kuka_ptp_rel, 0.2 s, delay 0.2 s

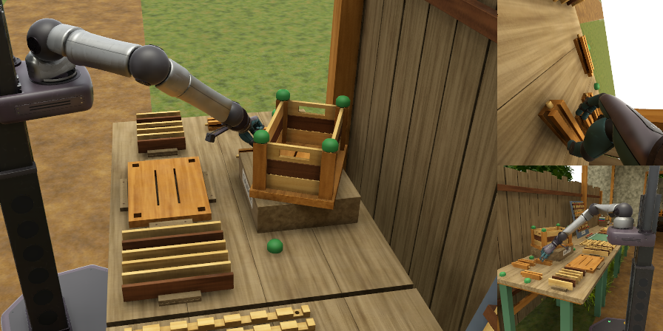R joints 55 91 50 77 -1 14 -140, 651 -118 50, 55 -15 -82, 26 97 0, 48, tips 15 16 125, 24 79 125, 6 78 125, -10 40 66, -22 39 60. Torso joints 839. Base. Camera -93 -1647 977, 36 78 -51, 91 -42 1

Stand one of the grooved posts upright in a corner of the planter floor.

PTP_REL {A1 -0.29, A2 1.08, A3 0.15, A4 -1.20, A5 -0.31, A6 0.29, A7 -0.36}
GRIP(36.6)
